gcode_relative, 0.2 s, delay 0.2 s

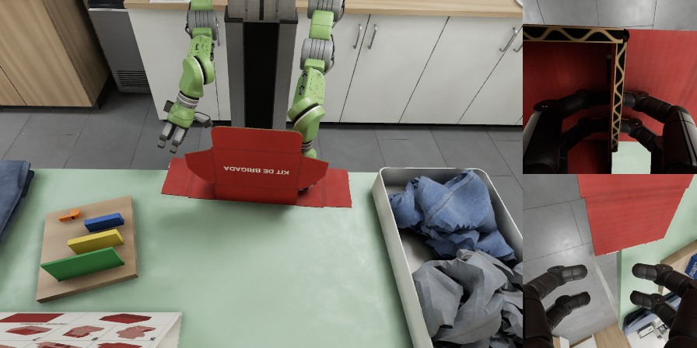R 454 -282 857, 33 -41 -85, 92 -5 38, 48, tips 18 -32 131, 18 32 130, -18 32 130, -18 -32 130. L 559 101 803, 16 -2 -99, 8 100 -1, 0, tips 18 8 129, 18 -5 129, -18 -7 130, -18 8 131. Base. Camera 1146 -26 1590, -62 3 -78, 1 100 3

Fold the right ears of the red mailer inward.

T1 G91 G1 X0.0 Y0.0 Z0.0 A0.0 B0.0 C0.0 S48.0
T2 G91 G1 X-3.0 Y-0.2 Z-6.6 A-0.2 B0.3 C0.9 S0.0
